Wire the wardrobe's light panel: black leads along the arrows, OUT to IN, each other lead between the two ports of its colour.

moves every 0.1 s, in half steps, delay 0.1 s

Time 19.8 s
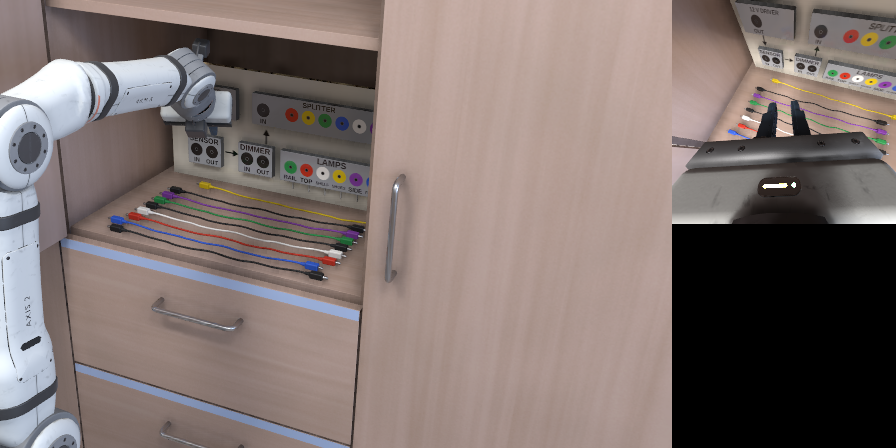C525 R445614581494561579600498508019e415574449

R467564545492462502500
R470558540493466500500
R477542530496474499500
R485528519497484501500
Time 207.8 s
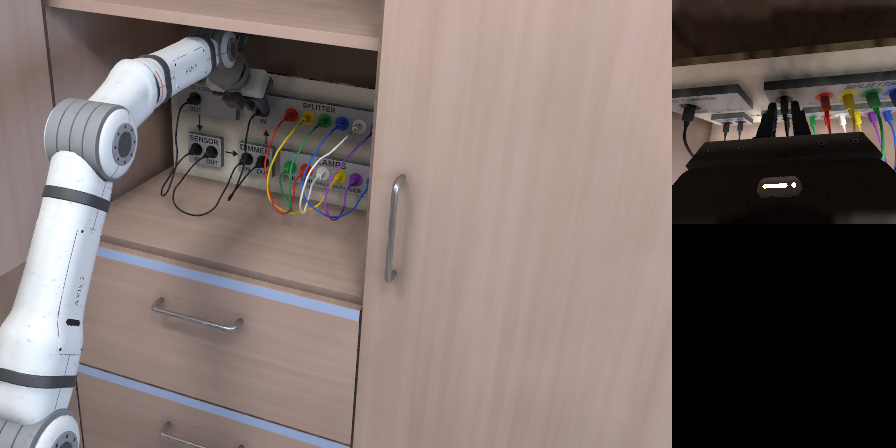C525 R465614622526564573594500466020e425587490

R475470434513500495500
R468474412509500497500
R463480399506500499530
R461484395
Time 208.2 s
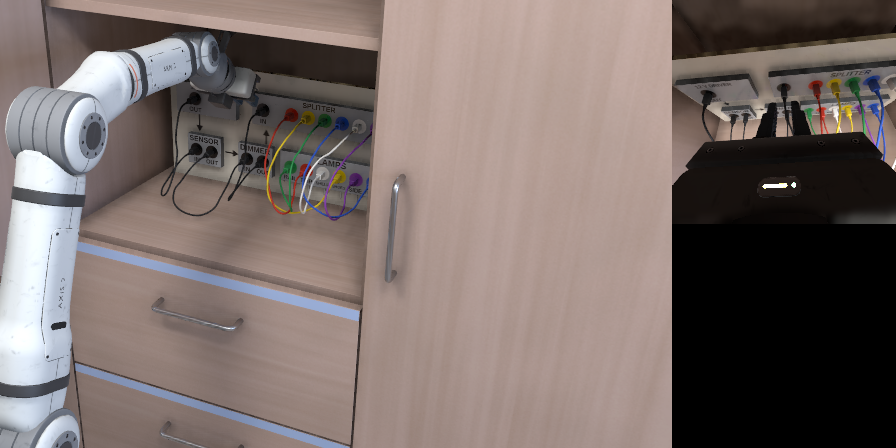C525 R460607609528554580594500466020e420579472

R459484394
R460482397497500501500
R463480402494500501500
R472484425
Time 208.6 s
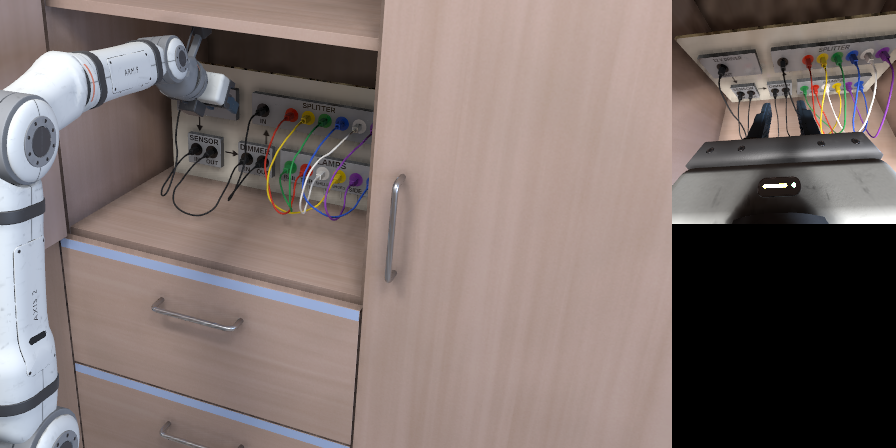C525 R452603586528553580594501466040e414574449

R481492450496500502500
R492498477
R497498493497500501500
hold
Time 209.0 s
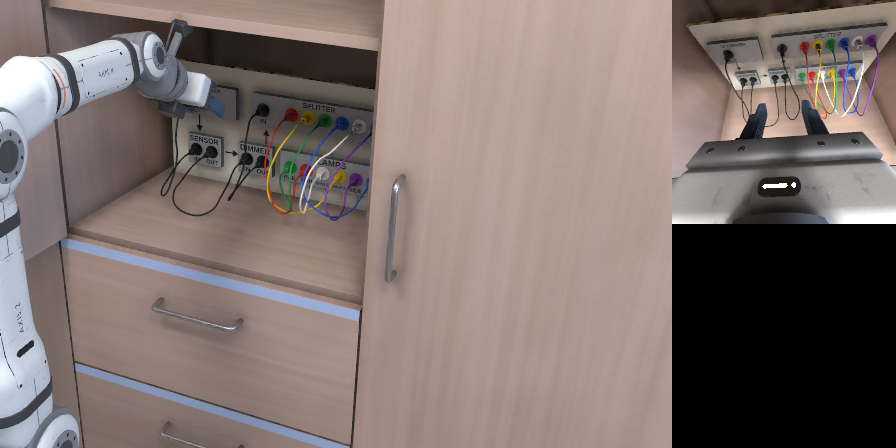C525 R448601574528555579594501466050e411573438

hold
hold
hold
hold
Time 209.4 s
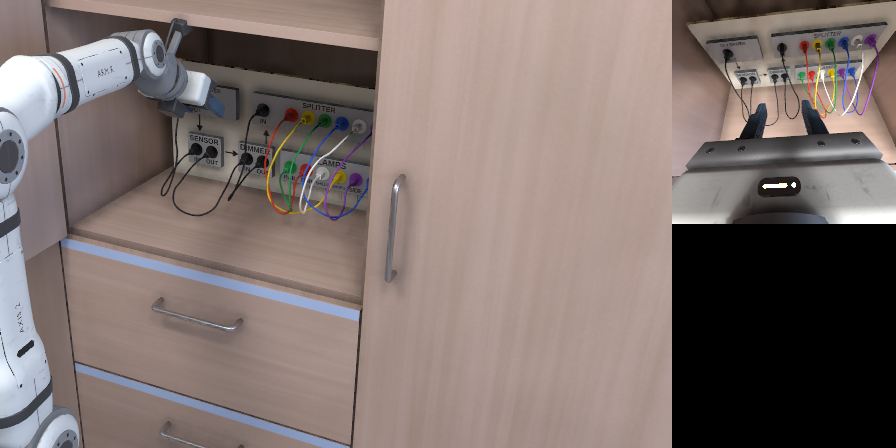C525 R448601574528555578594500466050e411573438

hold
hold
hold
hold
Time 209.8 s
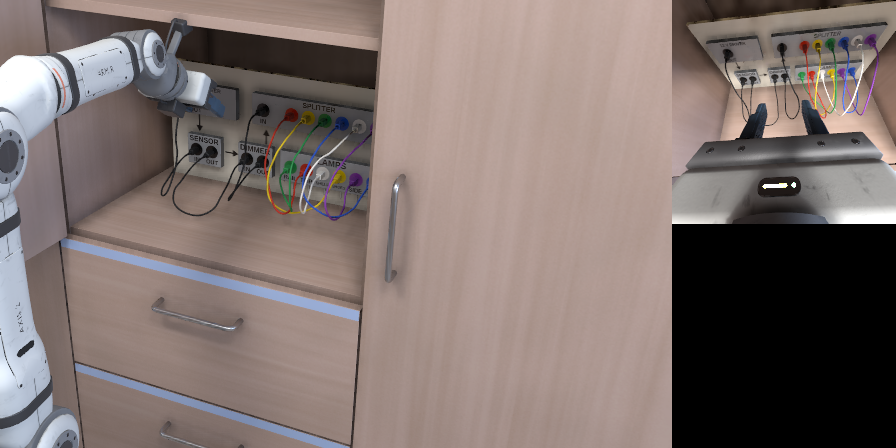C525 R448601574528555578594500466050e411573438

hold
hold
hold
hold
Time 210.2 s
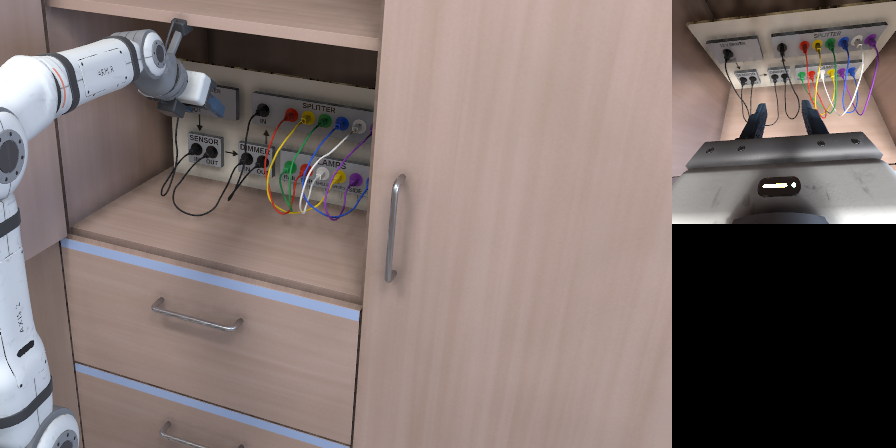C525 R448601574528555578594500466050e411573438

done
